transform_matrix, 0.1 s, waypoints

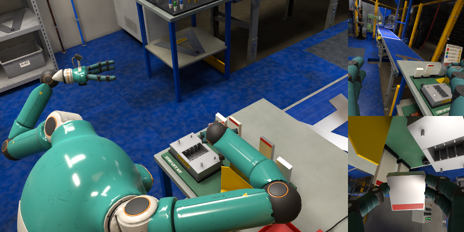R 493 12 159, 46 56 -69, -84 52 -15, 51, tips 0 -33 145, 12 35 146, -12 35 147. L 294 430 304, 92 -38 -6, -36 -91 19, 126, tips 0 75 145, 12 -74 147, -12 -74 147. Base. Camera -90 -722 1038, 37 67 -64, 84 -54 -8
right matrix: -0.274 -0.842 0.464 0.493 -0.647 0.518 0.559 0.012 -0.712 -0.147 -0.687 0.159; gripper: 0.051; thumb: 0.000 -0.033 0.145; index: 0.012 0.035 0.146; middle: -0.012 0.035 0.147
left matrix: 0.129 -0.359 0.924 0.294 0.156 -0.913 -0.377 0.430 0.979 0.193 -0.062 0.304; gripper: 0.126; thumb: 0.000 0.075 0.145; index: 0.012 -0.074 0.147; middle: -0.012 -0.074 0.147
base: 0.000 0.000 0.000

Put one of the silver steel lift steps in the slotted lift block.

right matrix: -0.010 -0.939 0.345 0.471 -0.530 0.297 0.794 0.001 -0.848 -0.175 -0.500 0.190; gripper: 0.038; thumb: 0.000 -0.003 0.134; index: 0.012 0.008 0.139; middle: -0.012 0.007 0.140
left matrix: 0.138 -0.362 0.922 0.294 0.154 -0.911 -0.381 0.430 0.978 0.195 -0.070 0.304
